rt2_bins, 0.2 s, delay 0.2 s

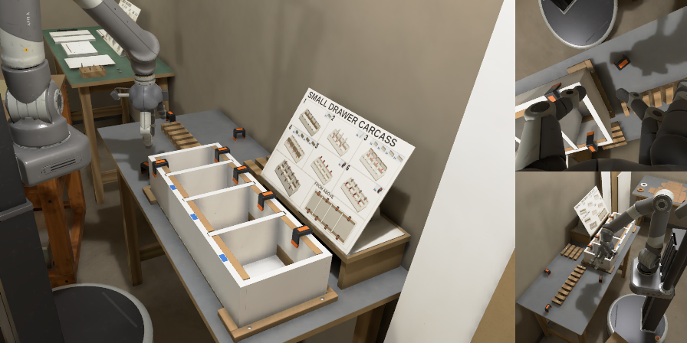R 355 -81 187, 2 1 -100, 66 75 2, 53, tips 0 -39 175, 30 125 157, 0 37 178, -30 125 157. Base. Camera -378 -1221 835, 64 58 -50, 69 -72 5

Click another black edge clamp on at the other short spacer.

0 132 139 118 127 129 159 166 128 128 128 128 128 128 128 128 128 128 128 128 128 128 128
